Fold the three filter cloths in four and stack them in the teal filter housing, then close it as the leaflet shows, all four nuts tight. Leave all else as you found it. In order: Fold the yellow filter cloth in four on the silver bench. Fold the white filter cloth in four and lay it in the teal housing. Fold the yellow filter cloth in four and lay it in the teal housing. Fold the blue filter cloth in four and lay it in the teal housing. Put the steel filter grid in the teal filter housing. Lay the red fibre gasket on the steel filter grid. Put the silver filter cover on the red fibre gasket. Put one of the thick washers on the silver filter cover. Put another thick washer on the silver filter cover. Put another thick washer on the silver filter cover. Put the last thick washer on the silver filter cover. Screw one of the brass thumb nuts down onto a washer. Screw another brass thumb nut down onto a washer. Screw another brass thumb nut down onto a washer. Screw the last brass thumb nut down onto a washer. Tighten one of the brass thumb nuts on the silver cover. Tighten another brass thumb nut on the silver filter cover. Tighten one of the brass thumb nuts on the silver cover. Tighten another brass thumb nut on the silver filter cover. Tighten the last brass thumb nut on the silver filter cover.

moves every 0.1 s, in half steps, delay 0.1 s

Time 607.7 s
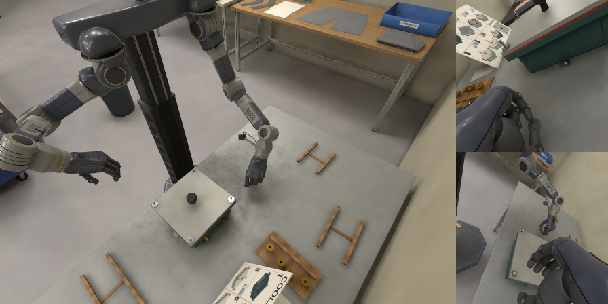C550 R394650356500600500586501552040t515519624i521574626m504574625r487575622l472576609e336627399 L511725395490599498539506592008t518470607i518439609m507455564r490458557l478459552e499668488

L457492522
L455492520500502502500
L455492520
L459492518500500504500
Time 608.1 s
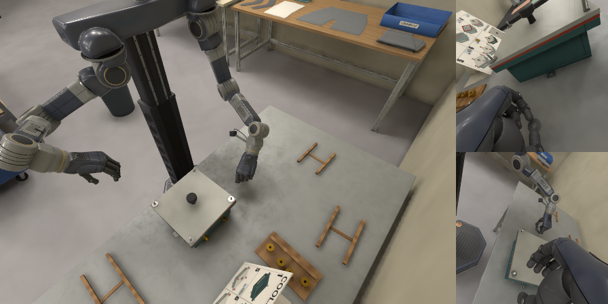C550 R394650356499600500586501552040t515519624i521574626m504574625r487575622l472576609e336627399 L501724399489599498540506592008t518470607i518439609m507455564r490458557l478459552e493671493

L463492513
L470492511
L480494509500502502500
L490496506
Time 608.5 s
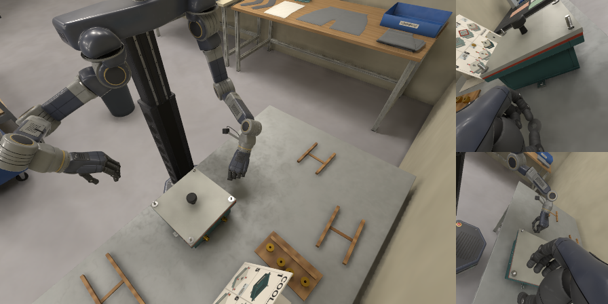C550 R394650356500600500586501552040t515519624i521574626m504574625r487575622l472576609e336627398 L494722401488599498539507592008t518470607i518439609m507455564r490458557l478459552e488673497

hold
hold
L500500502
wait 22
L498494504
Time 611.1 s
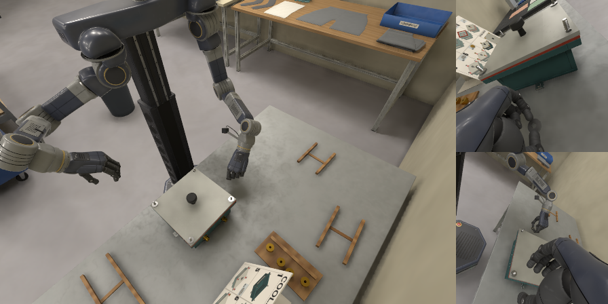C550 R394650356499600500586501552040t515519624i521574626m504574625r487575622l472576609e336627399 L493722402487599498540507591008t518470607i518439609m507455564r490458557l478459552e487673498

L496488504
L492482506
L490478508
L490474508
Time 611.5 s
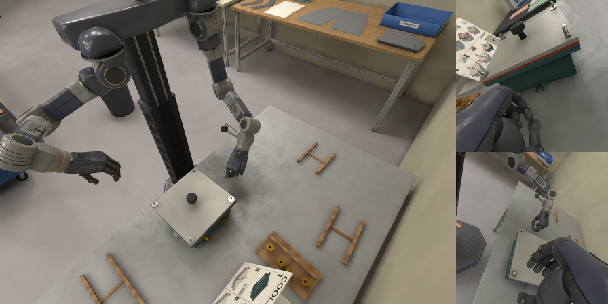C550 R394650356499600500586501552040t515519624i521574626m504574625r487575622l472576609e336627399 L492720402487599498540507591008t518470607i518439609m507455564r490458557l478459552e487673498

L488474506
L486474507
L484474507
L482474507t499498499i501506497
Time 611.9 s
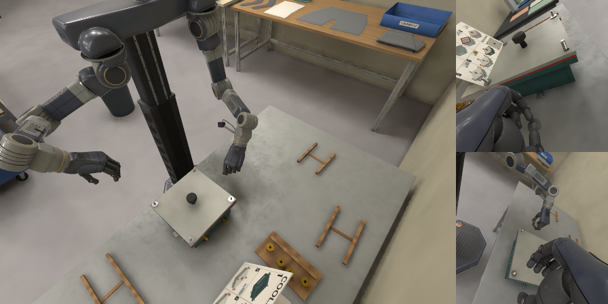C550 R394650356499600500586501552040t515519624i521574626m504574625r487575622l472576609e336627398 L489714403487599498540507591008t518470607i518439609m507455564r490458557l478459552e485674499

L482474505
L484476505
L484478505
L482478505
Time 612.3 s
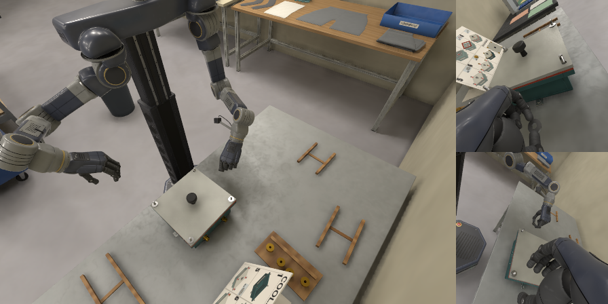C550 R394650356500600500586501552040t515519624i521574626m504574625r487575622l472576609e336627398 L486709404487599498540507591008t518470607i518439608m507455564r490458557l478459552e484674500

L482478505
L480480505
L480480503500500502500
L478480503502500504500
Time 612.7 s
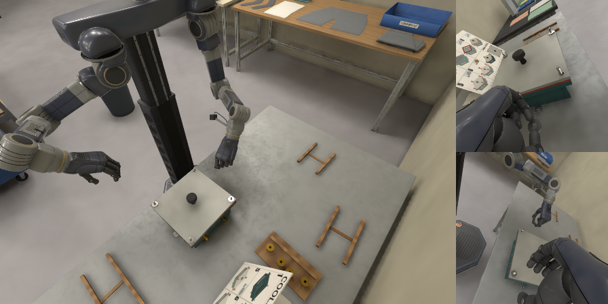C550 R394650356499600500586501552040t515519624i521574626m504574625r487575622l472576609e336627398 L482704404487599498540507591008t518470607i518439608m507455564r490458557l478459552e483674500

L478478503502500504500
L478478501502500504500
L476480499502500506500
L474482499
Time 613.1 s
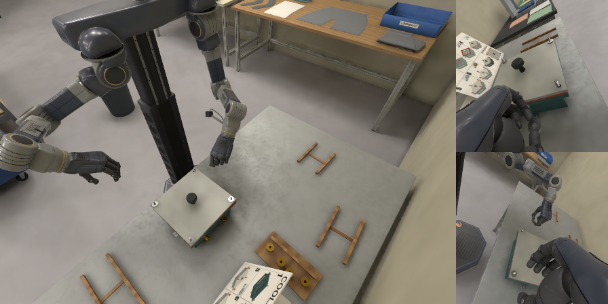C550 R394650356499600500586501552040t515519624i521574626m504574625r487575622l472576609e336627398 L477700404484599500539507592008t518470607i518439608m507455564r490458557l478459552e484674499

L474482499500500504500
L474484499500500506500
L474486497502500506500
L476488497
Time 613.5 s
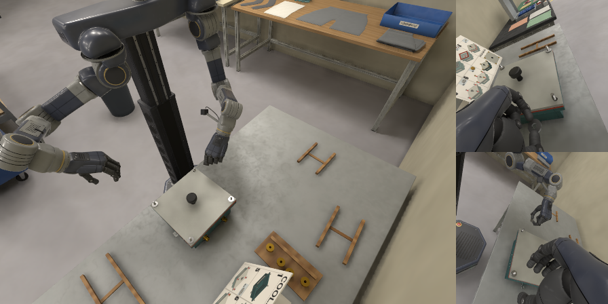C550 R394650356500600500586501552040t515519624i521574626m504574625r487575622l472576609e336627398 L471696403480598501539507592008t518470607i518439608m507455564r490458557l478459552e484674498

L476490497500500502500
L474494495
L474496495
L474496495
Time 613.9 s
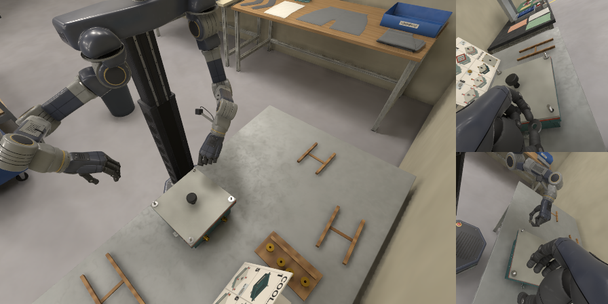C550 R394650356499600500586501552040t515519624i521574626m504574625r487575622l472576609e336627398 L466695402479598501539507592008t518470607i518439608m507455564r490458557l478459552e485673496

L474496493
L474496491
L474498489
L476498491
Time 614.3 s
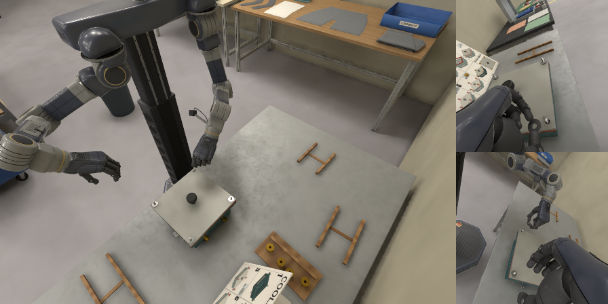C550 R394650356499600500586501552040t515519624i521574626m504574625r487575622l472576609e336627398 L459694399479598502539507592008t518470607i518439608m507455564r490458557l478459552e486673494

L480498493
L484498495
L488498496
hold
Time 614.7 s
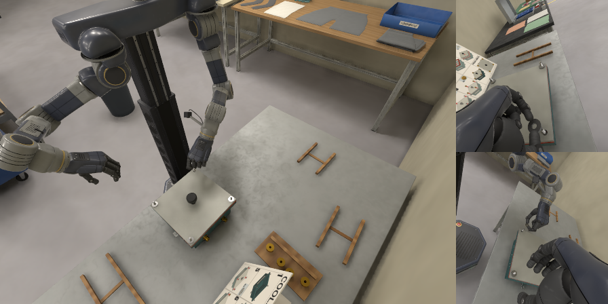C550 R394650356499600500586501552040t515519624i521574626m504574625r487575622l472576609e336627398 L455694397479598501539507592008t518470607i518439608m507455564r490458557l478459552e486672492

L498500502
hold
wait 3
L498502502
L498504502
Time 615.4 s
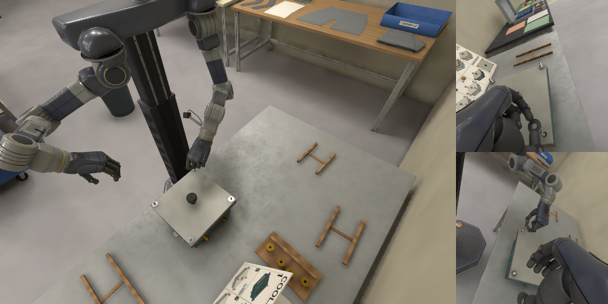C550 R394650356499600500586501552040t515519624i521574626m504574625r487575622l472576609e336627398 L455694397479598501539507592008t518470607i518439608m507455564r490458557l478459552e487672491

L500506502
L500506502
L500506504
L500508504
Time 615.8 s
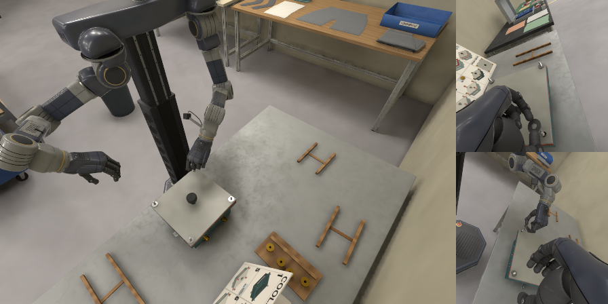C550 R394650356500600500586501552040t515519624i521574626m504574625r487575622l472576609e336627398 L454695397479598501539507592008t518470607i518439608m507455564r490458557l478459552e486672492

L500508502
L500508502
L500508502
L500508502
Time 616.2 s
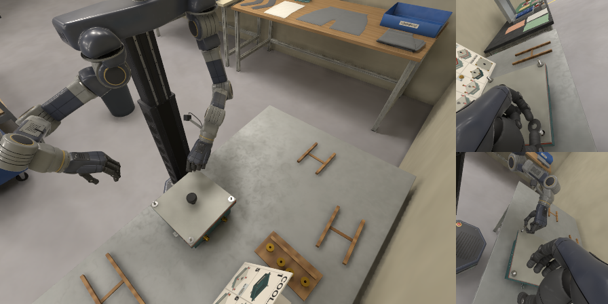C550 R394650356499600500586501552040t515519624i521574626m504574625r487575622l472576609e336627398 L454697397479598501539507592008t518470607i518439608m507455564r490458557l478459552e486673492

L500506504
L500506504
L500508502
L500508502
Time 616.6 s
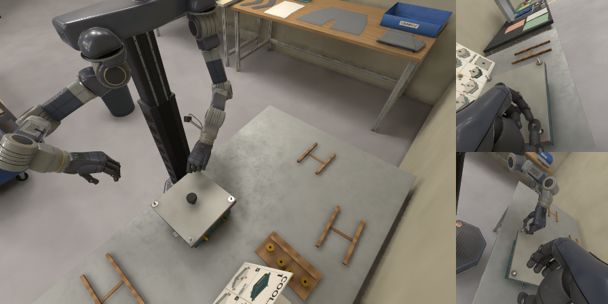C550 R394650356499600500586501552040t515519624i521574626m504574625r487575622l472576609e336627398 L454699397479598501539507592008t518470607i518439608m507455564r490458557l478459552e485673493

L500508504
L500508504
L500506502
L500504502
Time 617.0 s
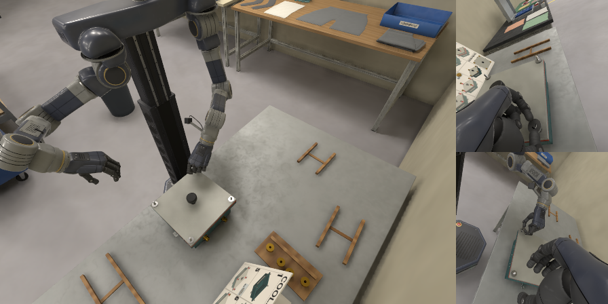C550 R394650356499600500586501552040t515519624i521574626m504574625r487575622l472576609e336627398 L454701397479598501539507592008t518470607i518439608m507455564r490458557l478459552e485673494

hold
L498500504
hold
hold
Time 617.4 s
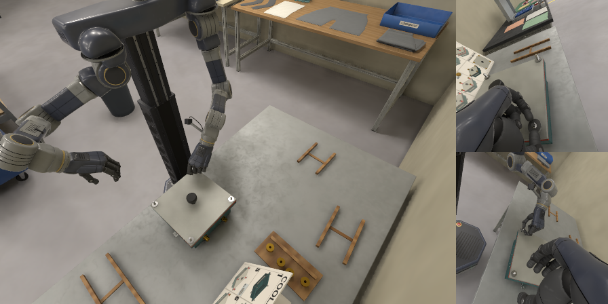C550 R394650356499600500586501552040t515519624i521574626m504574625r487575622l472576609e336627398 L454702397479598501539507592008t518470607i518439608m507455564r490458557l478459552e485673494

hold
L500504502
L500508502
L500510504
L500510504
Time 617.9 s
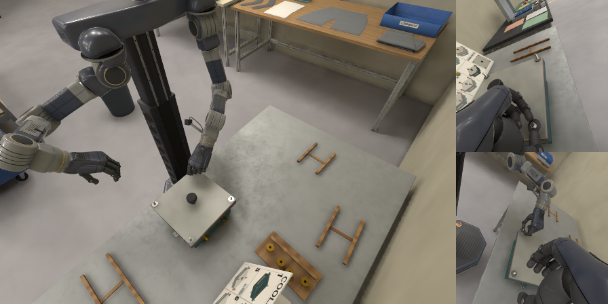C550 R394650356499600500586501552040t515519624i521574626m504574625r487575622l472576609e336627398 L454703397479598501539507592008t517470607i518439608m507455564r490458557l478459552e485673494

hold
hold
hold
Lt500499499i500503499
Lt501500500i500501500
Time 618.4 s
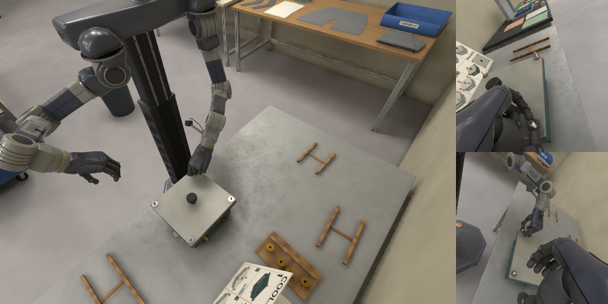C550 R394650356499600500586501552040t515519624i521574626m504574625r487575622l472576609e336627398 L454704397479598501539507592008t517470607i518439608m507455564r490458557l478459552e484673494

Lt500502500i500498500
Lt500503501i500497500
Lt499505500i499493499m500500501r500500501l500500501
Lt499508500i499490499m500501505r500501504l500501504
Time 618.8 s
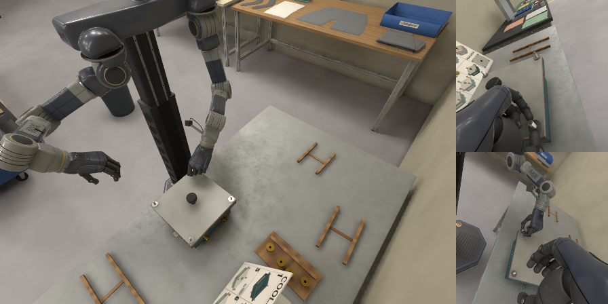C550 R394650356499600500586501552040t515519624i521574626m504574625r487575622l472576609e336627398 L454704397479598501539507592011t518472608i518437609m507455564r490458557l478459552e484673494

Lt499506500m500501507l500501503
Lt499503499i499496500m500501507l500500503
Lt500500499r500500502l500500502
Lm499500503r500500502
